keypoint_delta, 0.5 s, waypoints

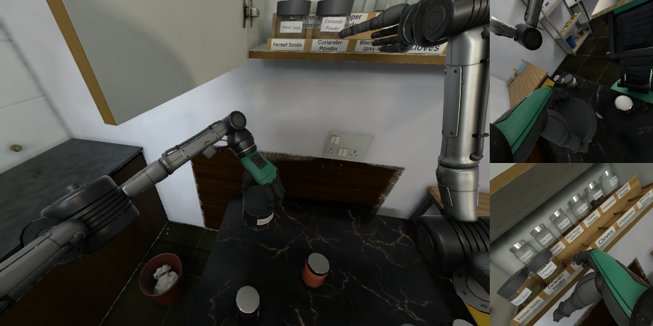R 261 9 509, -49 23 84, 86 -6 51, 96, tips 15 -12 123, 21 106 124, 4 106 126, -13 107 122, -28 104 102. L 39 399 371, 0 100 0, -77 0 63, 85, tips 15 5 125, 21 -94 125, 4 -95 125, -13 -90 121, -28 -89 109. Base. Head 0 36. Camera 1468, 0 59 81, 100 0 0

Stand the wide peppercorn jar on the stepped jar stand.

R494629442479502460453493494t500500500i500500500m500500500r500500500l500500500 L505488498515500493486500506t501452499i499532497m500516498r501506500l500500500 B500500500
